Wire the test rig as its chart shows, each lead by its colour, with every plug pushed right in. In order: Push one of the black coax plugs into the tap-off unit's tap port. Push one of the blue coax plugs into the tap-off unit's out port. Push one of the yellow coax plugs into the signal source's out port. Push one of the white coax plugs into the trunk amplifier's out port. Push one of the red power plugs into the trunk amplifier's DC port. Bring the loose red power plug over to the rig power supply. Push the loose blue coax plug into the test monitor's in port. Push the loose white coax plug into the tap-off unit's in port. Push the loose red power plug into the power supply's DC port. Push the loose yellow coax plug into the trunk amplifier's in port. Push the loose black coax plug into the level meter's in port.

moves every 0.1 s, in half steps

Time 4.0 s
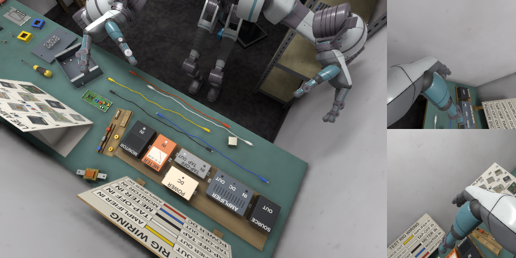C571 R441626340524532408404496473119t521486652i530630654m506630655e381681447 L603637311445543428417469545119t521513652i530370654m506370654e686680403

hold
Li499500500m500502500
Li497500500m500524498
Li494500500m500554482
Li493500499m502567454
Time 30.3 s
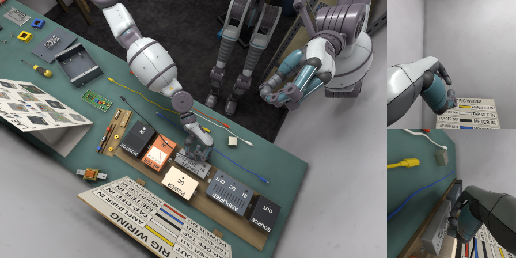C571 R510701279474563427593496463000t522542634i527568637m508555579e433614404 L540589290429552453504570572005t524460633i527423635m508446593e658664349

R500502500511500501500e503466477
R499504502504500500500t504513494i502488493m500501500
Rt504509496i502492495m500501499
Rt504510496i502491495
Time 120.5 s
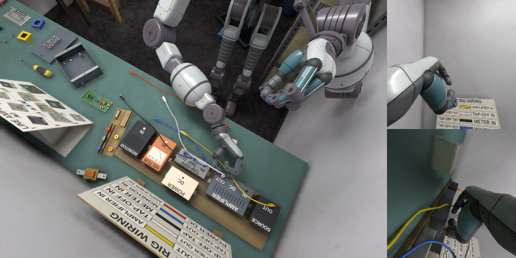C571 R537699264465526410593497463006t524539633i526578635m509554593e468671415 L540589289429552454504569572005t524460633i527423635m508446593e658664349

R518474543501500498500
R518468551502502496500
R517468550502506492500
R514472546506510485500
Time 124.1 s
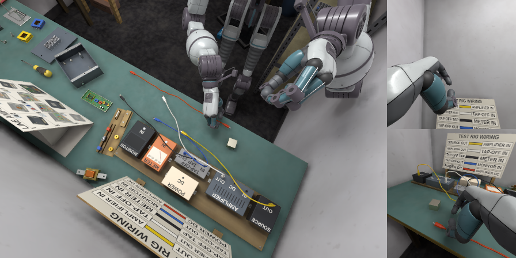C571 R537705325540587472458490410006t524539633i526577636m509554593e507699471 L540589290429552454504569572005t524460633i527423635m508446593e658664349

R495520522507512479500e496498525
R496516516506508485500
R498506508505506491500
R500504504
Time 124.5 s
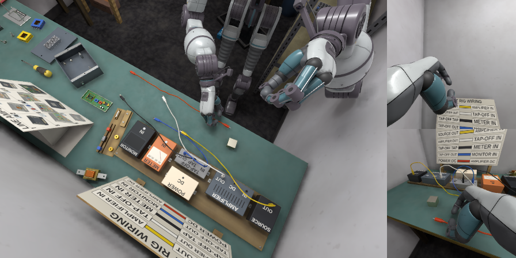C571 R537708329549583472451499413006t524539633i526577636m509554593e507699475 L540589290429552454504569572005t524460633i527423635m508446593e658664349

hold
hold
R509504496
R521510491500502500500
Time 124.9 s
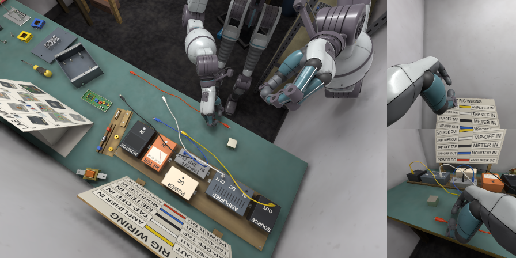C571 R538709328549583473451500413006t524539633i526577636m509554593e508699475 L540589290429552454504569572005t524460633i527423635m508446593e658664349

R536518483500506500500e518504487
R543522480500508500500e504502484
R537526481499506502500e484498483
R525528486e477496488
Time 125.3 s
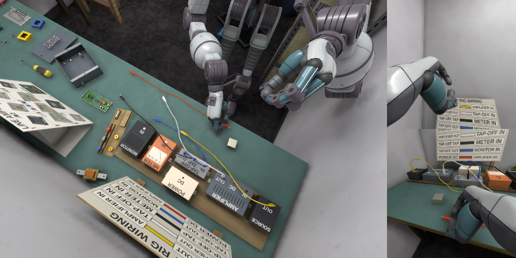C571 R545714325547583470447500415006t524539633i526577636m509554593e509699472 L540589289429552453504569572005t524460633i527423635m508446593e658664349

R514522491500502500500e480496494
R506516497e494498499
Re499500502
hold
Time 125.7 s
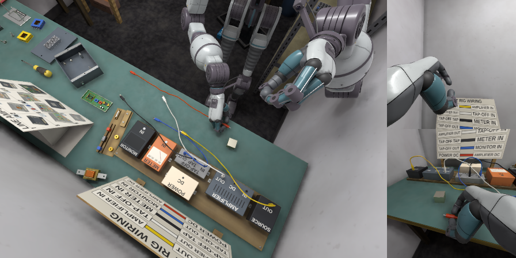C571 R547716324547583470447500415006t524540633i526577636m509554593e507699471 L540589290429552454504569572005t524460633i527423635m508446593e658664349

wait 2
Rt500501500i500498500
Rt500504500i501495500
Ri501495500
Rt500504500i501495500
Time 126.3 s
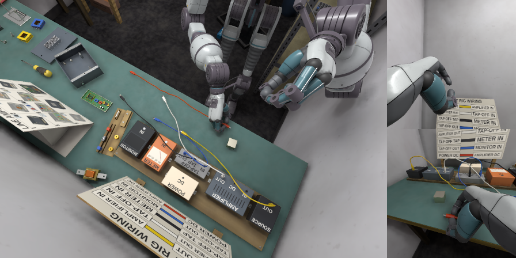C571 R547716324547583470447500415001t524542633i527573636m509554593e507699471 L540589290429552454504569572005t524460633i527423635m508446593e658664349

Rt500503500i501495500
Rt500499500i500499500
Rt500501498i500498498m500500499
Rt501505497i501495497m500499496
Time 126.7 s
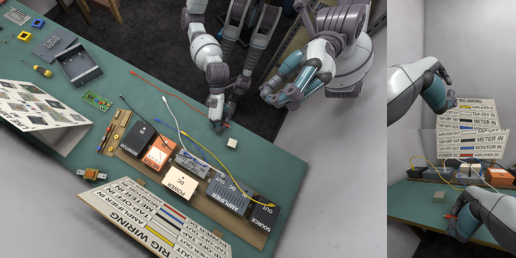C571 R546716324547583470447500415000t524543634i527571636m509554593e507699471 L540589290429552454504569572005t524460633i527423635m508446593e658664349

Rt501508496i501493496
Rm500500496
Ri501494497m500500496
Rt500504499i500497499m500500496
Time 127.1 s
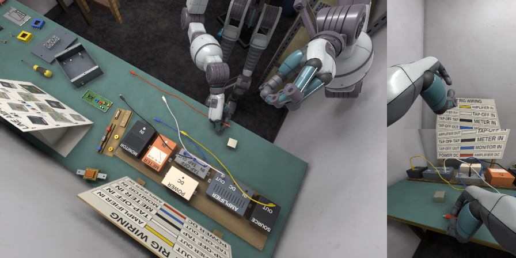C571 R547716324547583470447500415000t524544633i527570635m509554588e507699471 L540589290429552454504569572005t524460633i527423635m508446593e658664349

Rm500500496
Rm500500496
R500498500t501505498i501495498m500500496
R500490500499498502500m500500496
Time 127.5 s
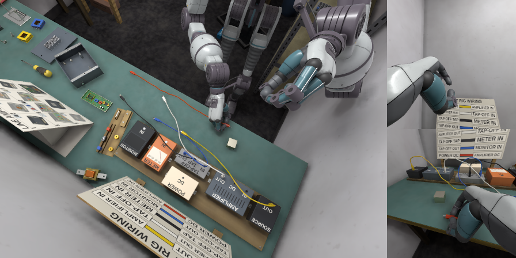C571 R547716324547583470447500415000t524544633i527570635m509554583e507699471 L540589290429552454504569572005t524460633i527423635m508446593e658664349

R499478497499496506500i501494498m500501497
R501464494499492511500m500501498
R504452488500488516500
R505446482499484522500
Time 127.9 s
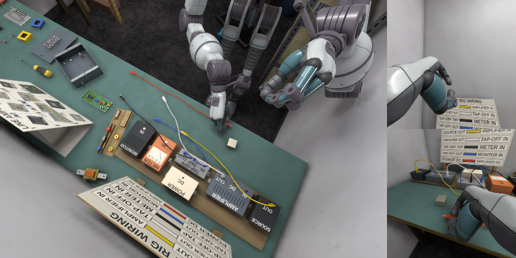C571 R547710323542586472451496413000t524544633i527570636m509555580e504698467 L540589290429552453504569572005t524460633i527423635m508446593e658664349

R507442474499482527500t501506497i501494497m500501499
R506442467500480530500i501495497
R508442464500478530500e460482413
R508442464499478531500e458478412
